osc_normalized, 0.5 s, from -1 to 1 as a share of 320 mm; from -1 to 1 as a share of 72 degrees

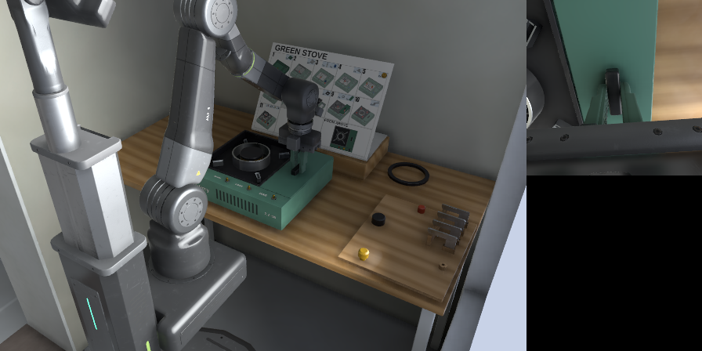R 449 -121 101, 0 0 -100, -3 -100 0, 15. Base. Camera -580 -654 829, 71 45 -55, 53 -85 -1

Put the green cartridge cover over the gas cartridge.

[0.003, -0.001, 0.003, -0.005, 0.001, 0.000, 0.49, 0.000, 0.000, 0.000]
